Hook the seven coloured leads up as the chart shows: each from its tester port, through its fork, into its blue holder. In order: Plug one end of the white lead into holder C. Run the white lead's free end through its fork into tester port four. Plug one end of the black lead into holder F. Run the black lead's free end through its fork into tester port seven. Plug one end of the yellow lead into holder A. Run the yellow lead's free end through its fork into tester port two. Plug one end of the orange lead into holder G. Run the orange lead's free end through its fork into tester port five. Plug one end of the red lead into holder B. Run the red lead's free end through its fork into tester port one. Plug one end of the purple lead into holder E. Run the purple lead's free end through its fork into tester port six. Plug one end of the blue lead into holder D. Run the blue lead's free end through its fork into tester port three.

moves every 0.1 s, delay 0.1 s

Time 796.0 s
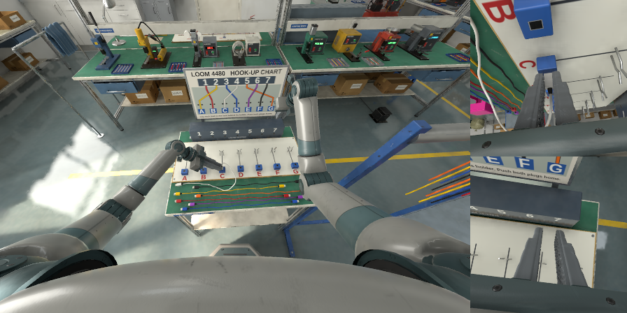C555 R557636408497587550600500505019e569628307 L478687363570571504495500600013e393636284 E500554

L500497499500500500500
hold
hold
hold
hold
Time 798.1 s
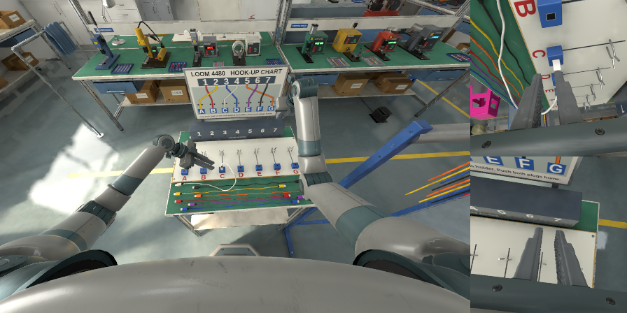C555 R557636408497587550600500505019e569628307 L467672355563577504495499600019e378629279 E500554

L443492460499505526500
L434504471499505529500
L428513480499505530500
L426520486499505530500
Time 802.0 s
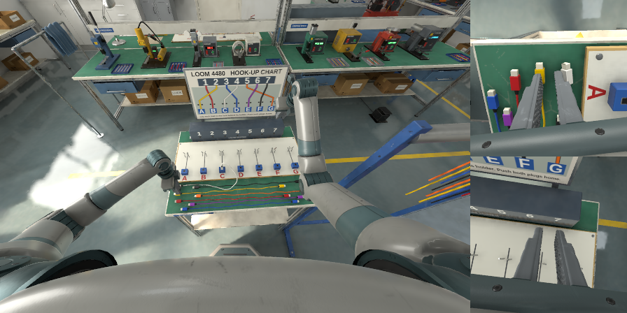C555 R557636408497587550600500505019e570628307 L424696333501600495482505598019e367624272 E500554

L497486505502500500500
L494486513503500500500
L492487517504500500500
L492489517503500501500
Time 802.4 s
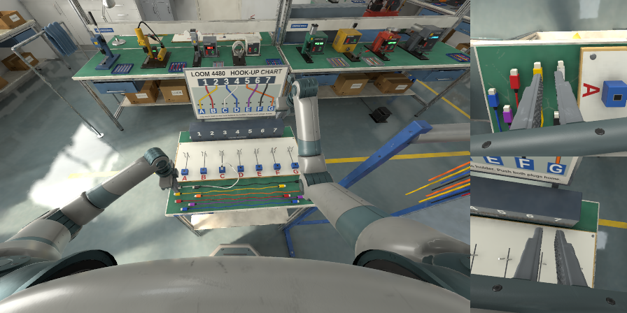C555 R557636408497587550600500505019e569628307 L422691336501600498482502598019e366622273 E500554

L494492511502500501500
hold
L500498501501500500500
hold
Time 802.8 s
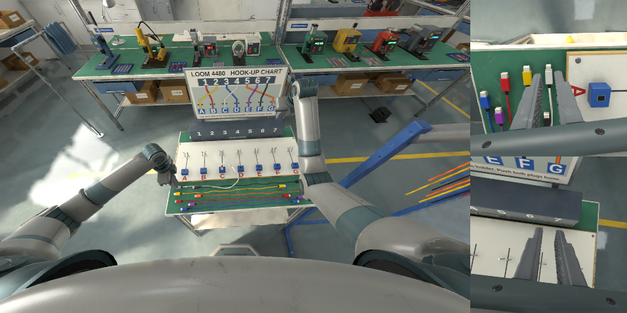C555 R557636408497587550600500505019e570628307 L420690339500600500482500598019e366621274 E500554

hold
R491502493500496500500 L507494501504504502500
R479505486500492500500 L514489504508510505500
R463509476500487500500 L524483508513516509500
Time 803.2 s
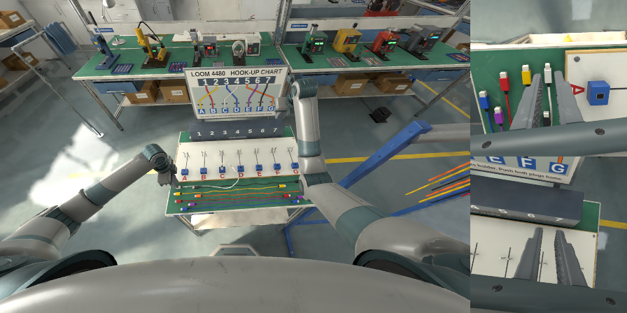C555 R554636406496587550600500509019e569629306 L422688340498600504487496599019e366621274 E500554

R452512469500483500500 L531478510517521512500e512503517
R444514464500480500500 L535475512519525514500
R440515462500479500500 L537472514521527515500
R438515462500478500500 L539472514521527515500
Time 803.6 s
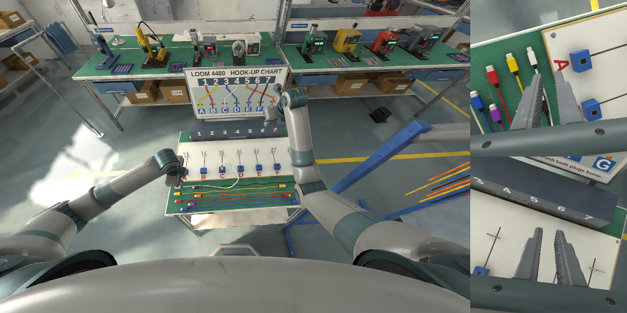C555 R535641396486587548595499530019e565635300 L433680344488595527516475595019e371622279 E500554

R437515461500478501500 L539472514521527514500
R438515461500478501500 L539472514521527514500
R438515461499478501500 L536471515521528515500e512499516
R438515461499478500500 L532469520519529515500e506492519
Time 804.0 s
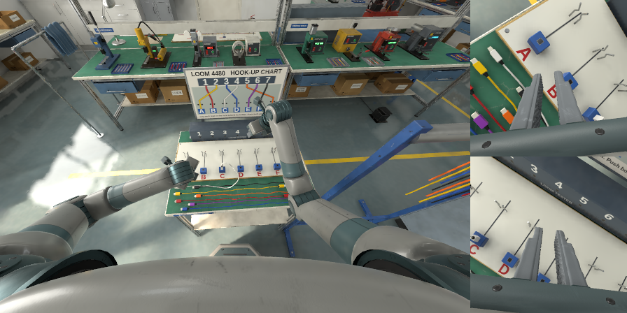C555 R513646383474587543584499554019e559640293 L446671349486582555551458575019e376624285 E500554

R438516461499478500500 L524467526517530515500e497482521
R438516461500478501500 L510464536511530515500e486469524
R438515461500478501500 L495463544505529516500e476456525
R438515461500478501500 L481464549499525515500e471446525
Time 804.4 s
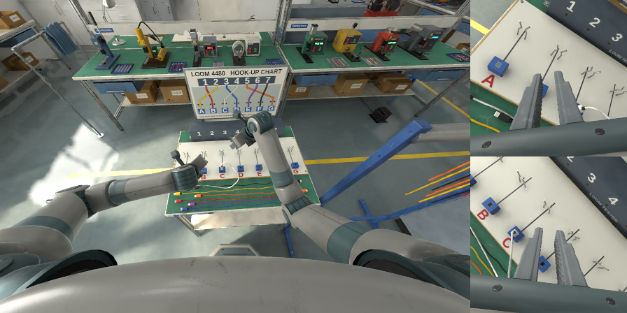C555 R492652370464587534568499574019e553643289 L451659361494571571580461545019e373615293 E500554

R438514461500478501500 L471466549494521513500
R439515462500478501500 L465469548491518512500
R439515461500478501500 L462470548489516511500
R439515461500478500500e474499496 L462470548488515511500
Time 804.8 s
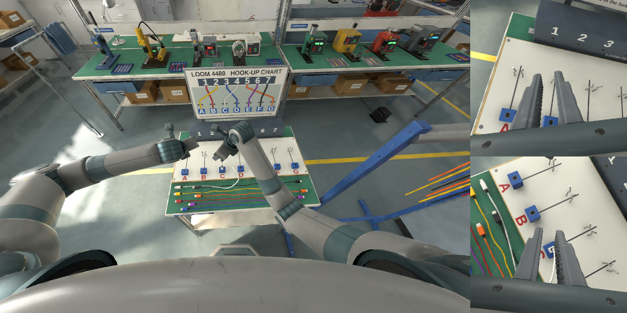C555 R470658358456587523546500589019e546644286 L440649378499576565594479527019e364597299 E500554

R439516462500478500500e471498497 L462470547488515511500
R440520464500479500500 L463471545489514511500
R440524468500479501500e479493506 L465473542490513510500
R444532474500480501500e484489512 L473478534492511508500
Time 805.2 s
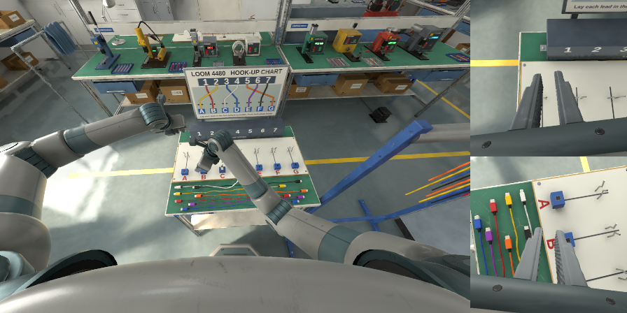C555 R448665346452587511522499598019e537643285 L427640395498584554599494512019e362582305 E500554

R448539480500481501500e484487515 L481483524494508506500
R453544486500483501500e485484519 L490490513
R457544489500485501500e485481522
R468536493500489501500e488481523
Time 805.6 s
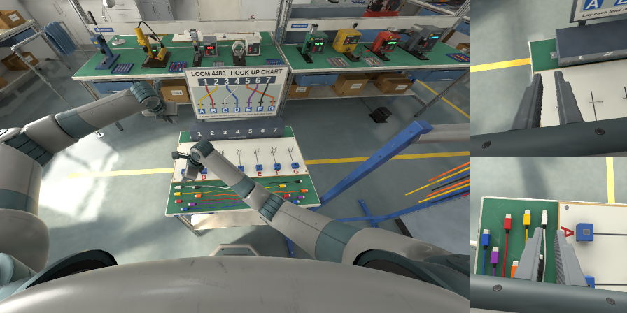C555 R430680340450587500500500600019e532638291 L422636401498587550600499506019e363577308 E500554

R478526496500492501500e489486516
R489514498e492492509
hold
hold
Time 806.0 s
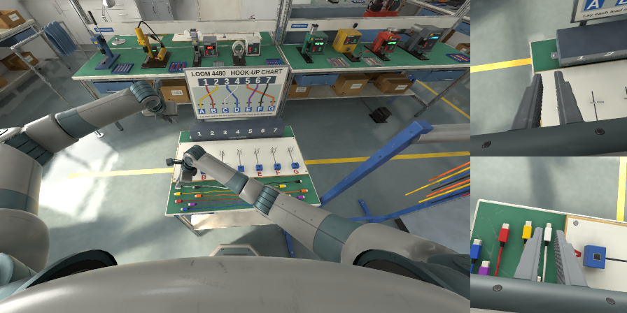C555 R424687339450587496493500600019e529634294 L422636401498587550600500506019e363577308 E500554

hold
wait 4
R502499499
hold
R502499499
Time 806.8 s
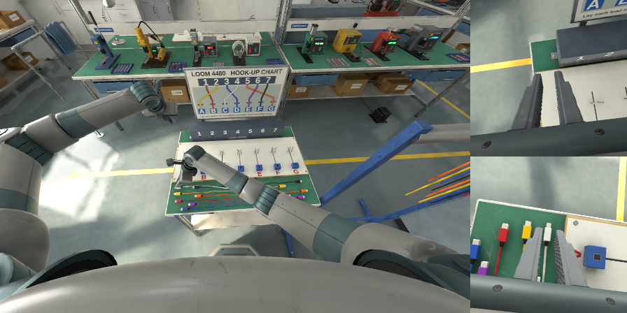C555 R424687339450586497493500600019e530635295 L422636401498587550600500506019e363577308 E500554

hold
hold
R500505499
R499512499
R498517499500499499500e496496504
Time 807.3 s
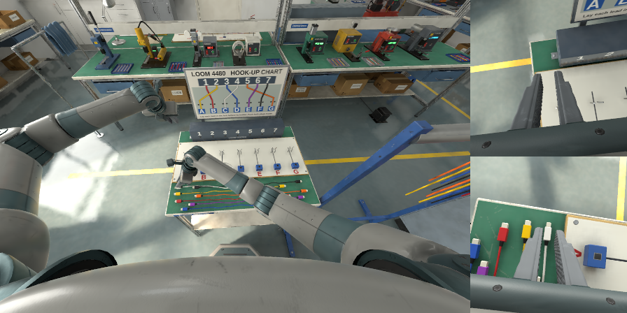C555 R424689339450586497493500600019e529635294 L422636401498587550600500506019e363577308 E500554

R498519499e498493508
R498517499e498494508
R499514500e497496503
R500508499e497498501
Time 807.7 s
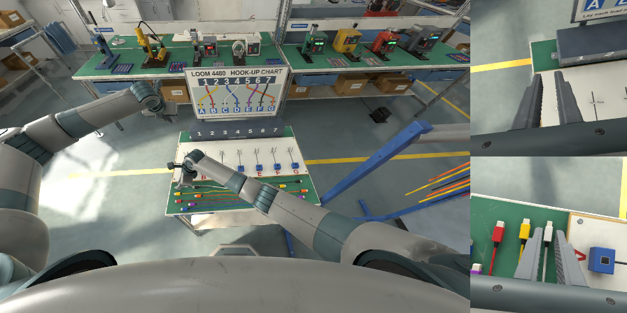C555 R423695339451587496492500600019e529633296 L422636401498587550600500506019e363577308 E500554

R500503499
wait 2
L501499499
hold
R501499499500500501481
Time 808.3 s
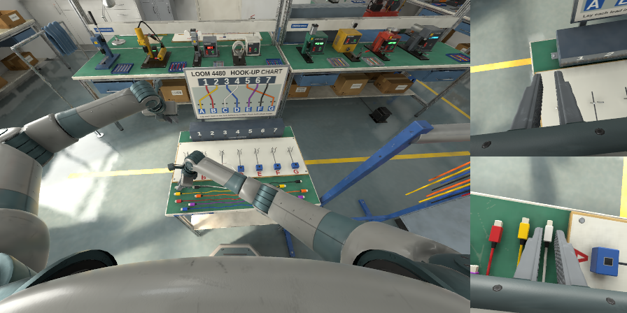C555 R423696339451587496492500600019e528633296 L422636401498587550600500506019e363577308 E500554

hold
hold
hold
R501493498
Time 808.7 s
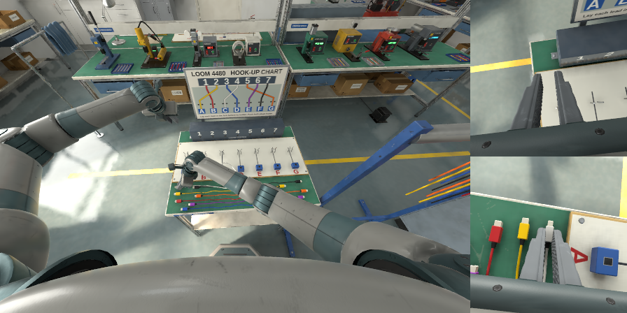C555 R423696339450586496492500600011e529633296 L422636401498587550600500506019e363577308 E500554

R501483498
R505469499500504500500
R514457500500512500500
R525449500500520500500
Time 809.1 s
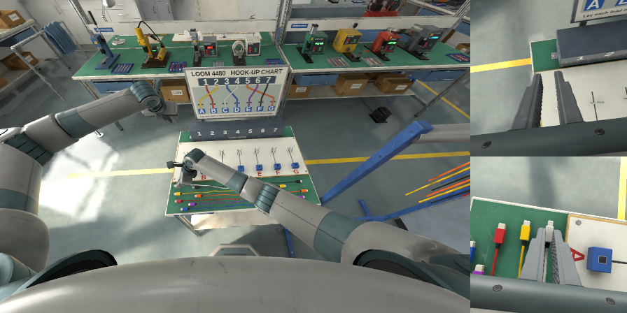C555 R425688339450587499498500600011e532634296 L422636401498587550600500506019e363577308 E500554

R534445500500528500500
R540445502500533500500
R543450503499536499500
R544458504499537499500
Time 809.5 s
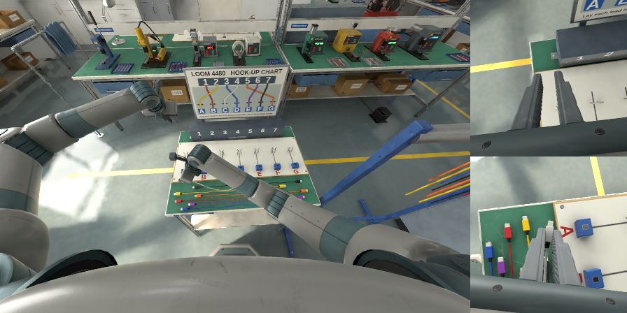C555 R437669340453587516533500594011e540639292 L422636401498587550600500506019e363577308 E500554

R545469505500538499500
R545478507500538500500
R545486508500538500500
R545491509500538499500
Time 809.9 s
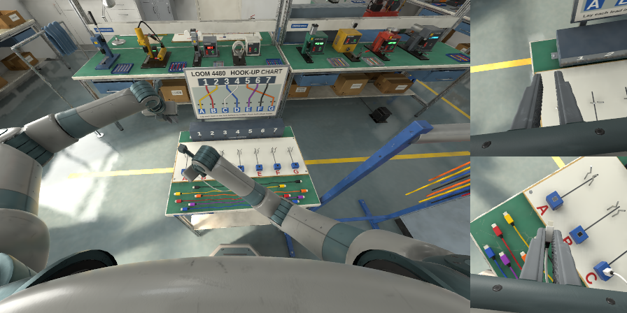C555 R450661342462587533566501575011e542643286 L422636401498587550600500506019e363577308 E500554

R545493509500538499500
R545494511500538499500
R545495514500538499500
R542496525500535499500e493497503
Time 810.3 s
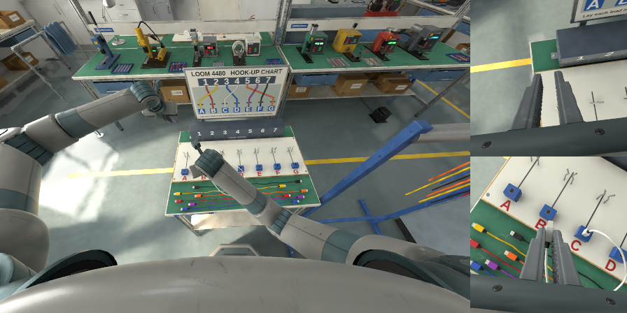C555 R465659345480587545592501539011e540646279 L422636401498587550600500506019e363577308 E500554

R537498541500529499500e495491517
R529500556500520499500e499484530
R519502564500511500500e503480538
R511506566e504478539
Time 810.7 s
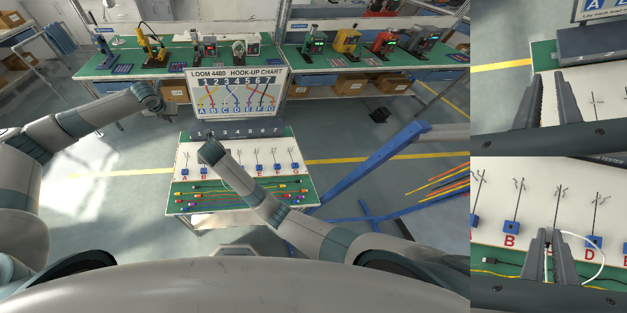C555 R478659363497587548600500506011e539643286 L422636401498587550600500506019e363577308 E500554

R506510564e503479535
R503516559
R500522553
R499527548
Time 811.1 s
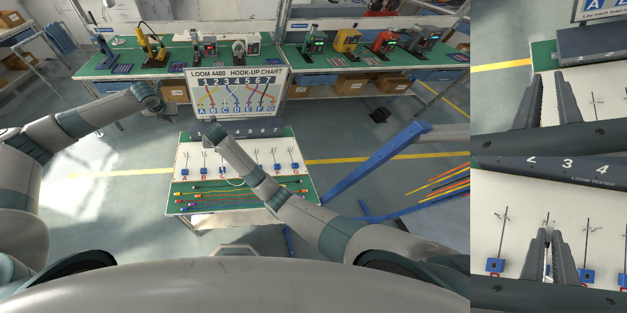C555 R480663382498588548600499505011e539637294 L422636401498587550600500506019e363577308 E500554

R498530544
R498530536
R499531525
R499529516
